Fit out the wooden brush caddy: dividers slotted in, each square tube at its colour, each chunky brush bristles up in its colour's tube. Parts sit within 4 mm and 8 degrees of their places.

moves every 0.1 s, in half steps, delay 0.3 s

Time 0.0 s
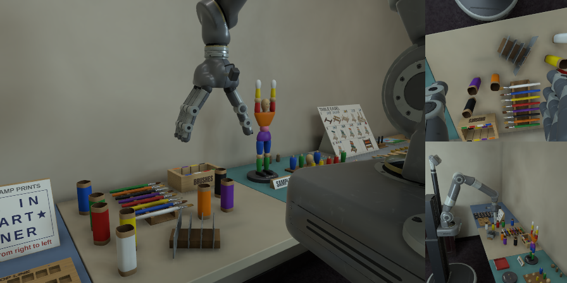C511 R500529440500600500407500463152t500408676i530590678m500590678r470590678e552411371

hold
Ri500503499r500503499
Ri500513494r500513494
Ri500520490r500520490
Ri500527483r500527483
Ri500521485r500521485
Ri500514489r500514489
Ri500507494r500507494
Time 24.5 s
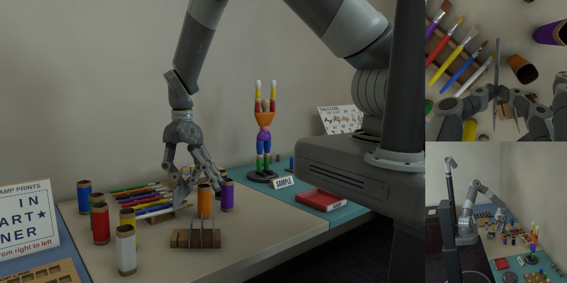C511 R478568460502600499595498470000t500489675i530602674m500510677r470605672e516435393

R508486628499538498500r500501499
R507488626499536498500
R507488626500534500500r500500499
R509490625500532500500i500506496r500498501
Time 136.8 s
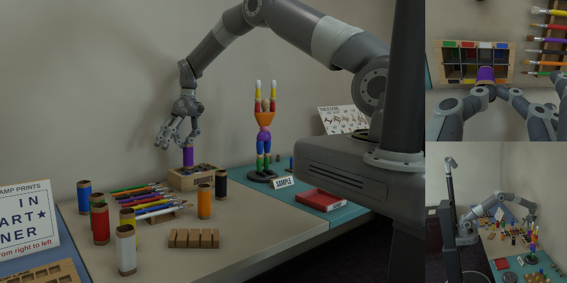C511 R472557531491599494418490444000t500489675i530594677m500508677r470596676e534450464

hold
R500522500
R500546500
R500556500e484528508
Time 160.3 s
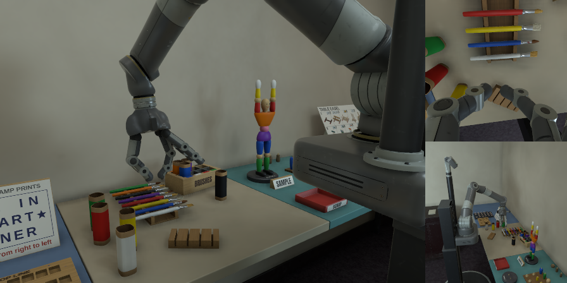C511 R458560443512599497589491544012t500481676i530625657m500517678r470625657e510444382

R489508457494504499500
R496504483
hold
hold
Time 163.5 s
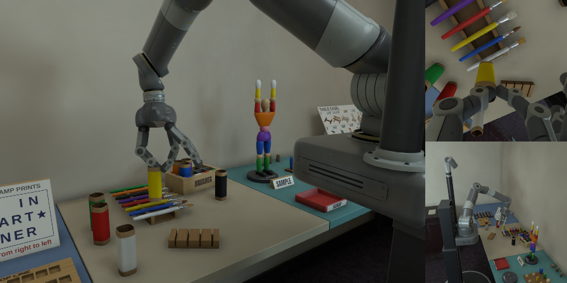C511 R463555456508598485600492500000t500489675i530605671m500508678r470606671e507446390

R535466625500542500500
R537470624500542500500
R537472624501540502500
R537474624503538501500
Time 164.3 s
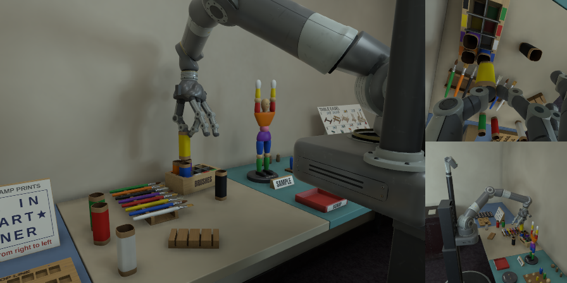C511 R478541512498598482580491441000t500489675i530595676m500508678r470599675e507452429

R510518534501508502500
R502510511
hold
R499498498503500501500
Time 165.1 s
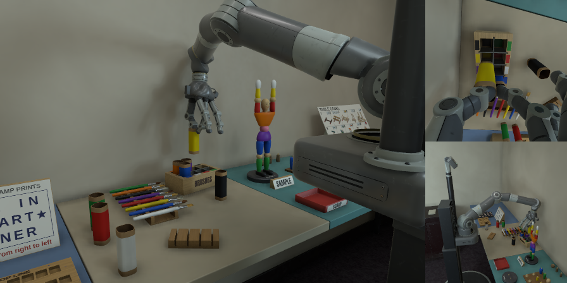C511 R484542532495598483569491428000t500489675i530595676m500508678r470599675e512462448

R500540500501496502500e487522499
R500546500e488524500
R500546500e491522501
R501542502
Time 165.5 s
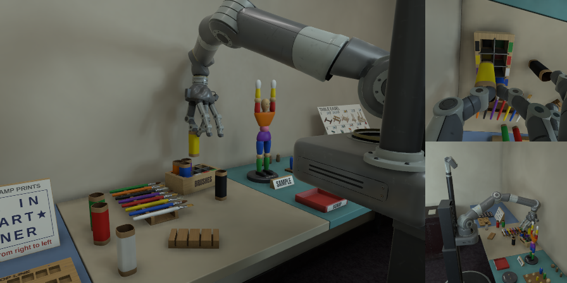C511 R484546532494598484570492429000t500489675i530595676m500508678r470599675e512462448

R500538500
R500530500
R502518499
R500506500
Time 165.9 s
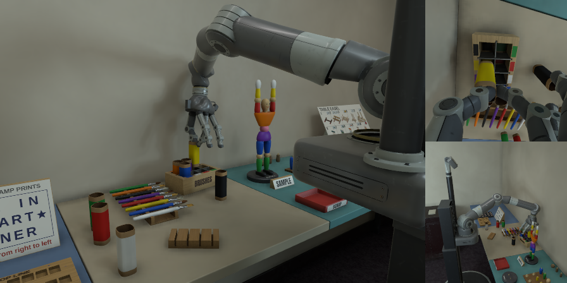C511 R484556532494598484570492429000t500489675i530595676m500508678r470599675e509468449

hold
hold
hold
R500522500
R500546500
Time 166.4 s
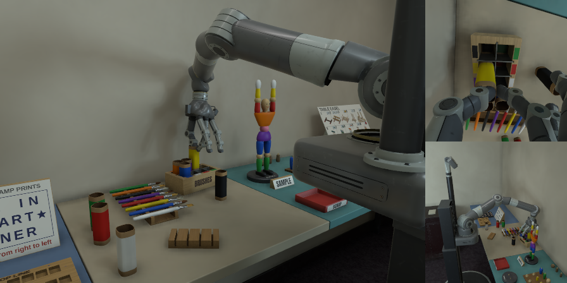C511 R484560532494599484570492429000t500489675i530595676m500508678r470599675e509470449

R500556500
R500550500
R502528499
R500510500
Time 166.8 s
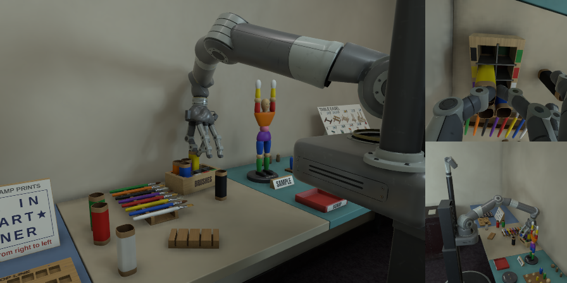C511 R484566532494598484570492429000t500489675i530595676m500508678r470599675e508472450

hold
hold
Rt500509496m500485493
Rt500503499m500495498
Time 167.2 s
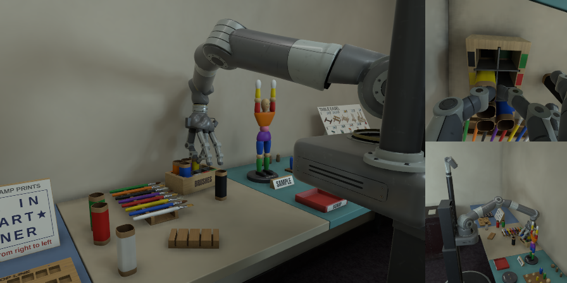C511 R484572532494598484570492429000t500489675i530595676m500508678r470599675e507476450

Rt500499500m500501500
Rt500498500m500502500
Rt500497500m500503500
Rt500495500m500504500
Rt500493500i500513493m500506500r500513492
Rt500492500i500520489r500519488
Rt500493501r500519487
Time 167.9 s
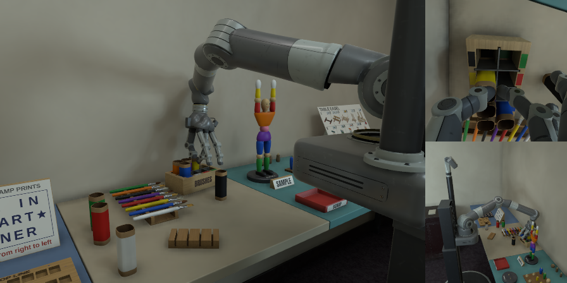C511 R484571532494599484570493429001t500487675i530595676m500511678r470599675e507476450

Rt500493501i500516489r500511491
R500498500i500511492r500506495
R500484500i500509493r500508493
R502468499t500497501
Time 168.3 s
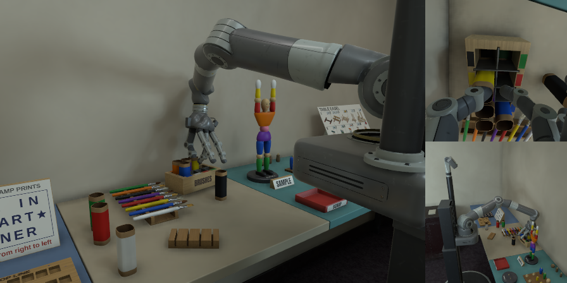C511 R484571532494599484570493429011t500482675i530612667m500516678r470616664e507476450

R510464486r500504496
R521466470498498501500t500502500i500501499r500502498
R538470445495496503500t500504500r500502498
R555476422492494505500r500504496e499438446
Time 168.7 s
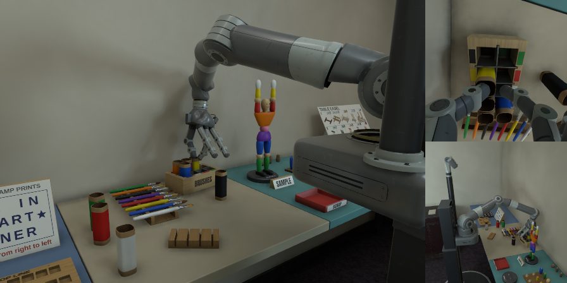C511 R484568532494599484570493429016t500477676i530623658m500516678r470623659e508474449

R562482408490492506500
R566488403490492506500
R566494406491492504500t500501500
R561498413491492504500
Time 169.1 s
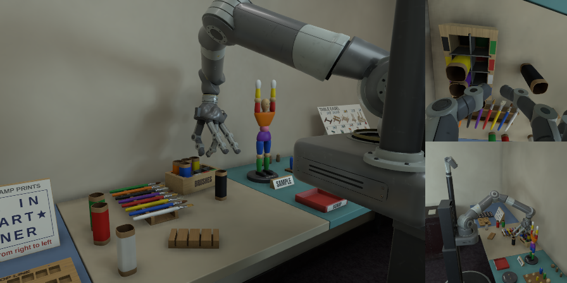C511 R494561517491598480573493432013t500480676i530624657m500516678r470622659e507462440

R545504433492494503500
R530510457
R515508479497498499500
hold
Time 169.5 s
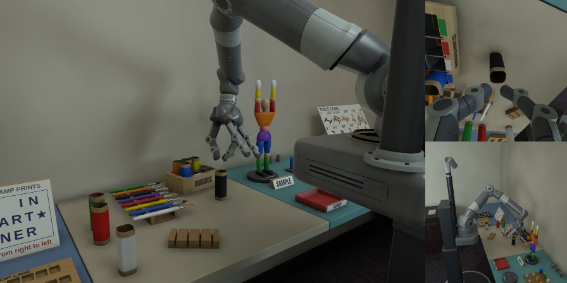C511 R507560497487596474577493436012t500481676i530624657m500516678r470622659e511448429

hold
hold
R500514500
R501530502
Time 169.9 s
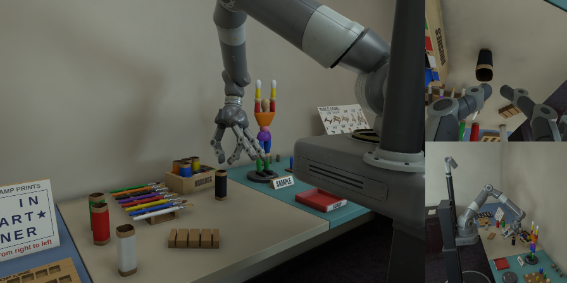C511 R510561493487595473578492437012t500481676i530624657m500516678r470622659e512445427

R501538502499502498500
R500540500
R500538500
R503530501
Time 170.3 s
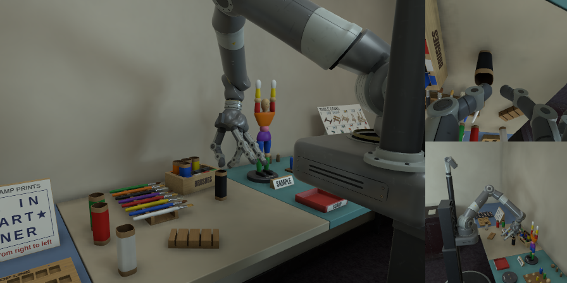C511 R510566493488595472578492437012t500481676i530624657m500516678r470622659e511447429

R502516499
hold
hold
hold
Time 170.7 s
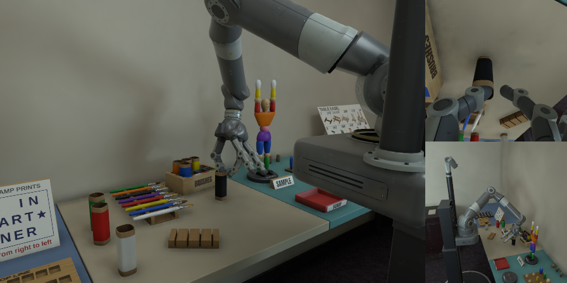C511 R510573493488595472577491437012t500481676i530624657m500516678r470622659e509452431

Rm500496500r500503497
Rm500495500
Rm500495500
Rm500495500
Rm500495500
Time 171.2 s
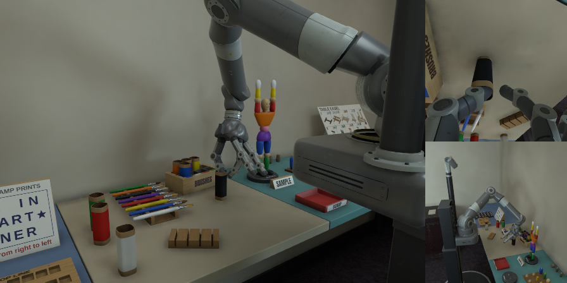C511 R510573493488595472577491437010t500481676i530624657m500515678r470622660e508452431

Rt500502500m500498499r500503497
Rt500506498i500496503m500493496r500501499
Rt500510496i500493506m500487493r500498502
Rt500512495i500492506m500484492r500494504
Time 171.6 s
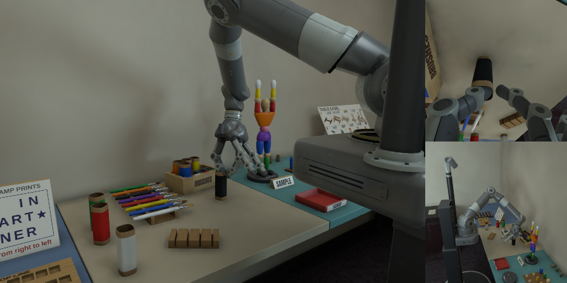C511 R510573493488595472577491437004t500481676i530624657m500509678r470621660e508452431

Rt500508497i500492506m500489495r500493506
Rt500509497i500492506m500488495r500492506
Ri500492505m500487494r500492505
R499496503t500510496i500492505r500493505
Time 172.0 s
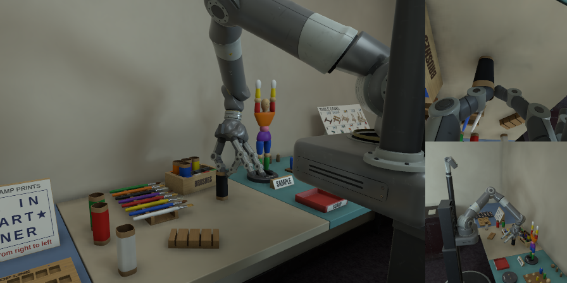C511 R510573493488595472577491437000t500485675i530618662m500505676r470617663e508452431

R499484506i500492505m500486493r500495503
R496468512t500510496i500492505m500485493r500496503
R485450536500502500500t500511496i500492505r500499500
R474438564500506500500i500492504
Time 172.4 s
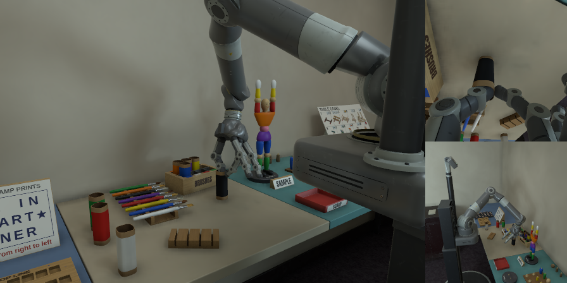C511 R510572494488595472577491437000t500485675i530607669m500505676r470607671e509452431

R467432583498508501500m500484492r500502498e514508541
R464432592498508501500
R461432599500508500500t500511495i500498501
R460436601501508502500
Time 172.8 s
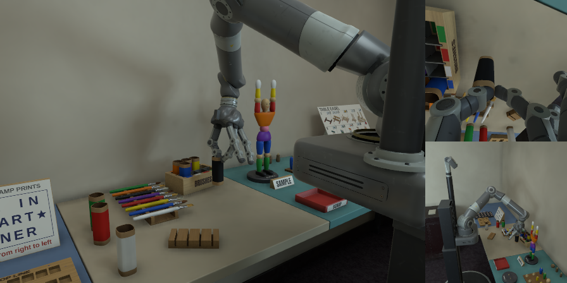C511 R507562501488595473576491435000t500486675i530599675m500505676r470603674e511450434

R460446597501508502500
R463458590501506502500
R470480569501504502500
R481502545
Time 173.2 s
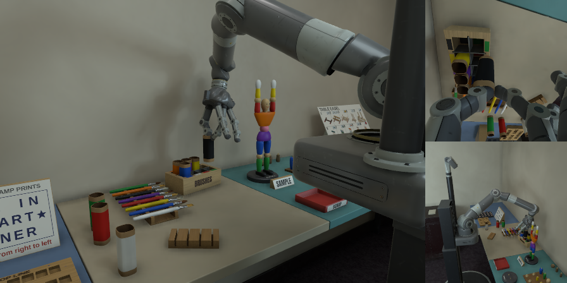C511 R497546525486595473571491430000t500486675i530595676m500505676r470601674e515454447

R491506520
R499504506
hold
hold
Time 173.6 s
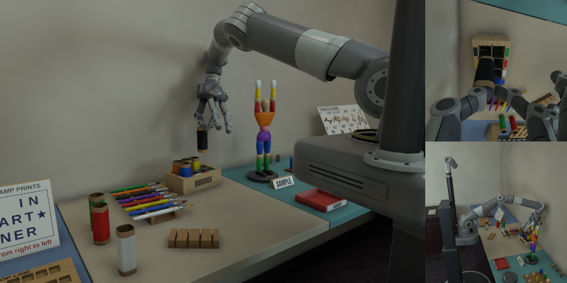C511 R492542539486595473569490429000t500486675i530595676m500505676r470601674e521463460

R499508498505500504500
R500518493508500505500
R501528494
R500536500503500501500
